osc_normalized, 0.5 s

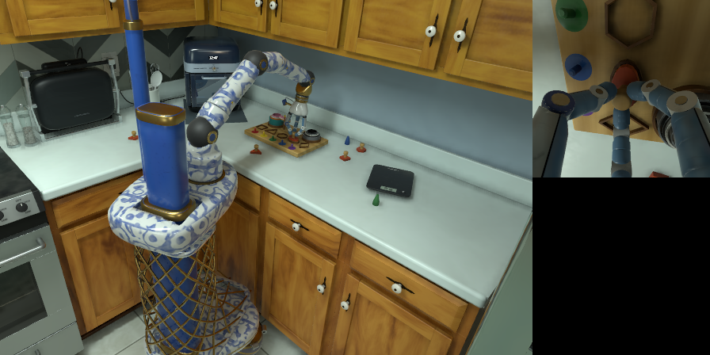R 571 -175 74, -11 11 -99, 64 -75 -16, 15, tips 0 -14 147, 13 8 147, -16 10 146. Base. Camera -1049 -700 795, 81 32 -50, 40 -92 4

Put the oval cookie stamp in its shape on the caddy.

[-0.002, 0.000, -0.051, 0.000, 0.000, 0.000, 0.99, 0.000, 0.000, 0.000, 0.000, 0.000, 0.000, 0.000, 0.000, 0.000, 0.000, 0.000, -0.001]
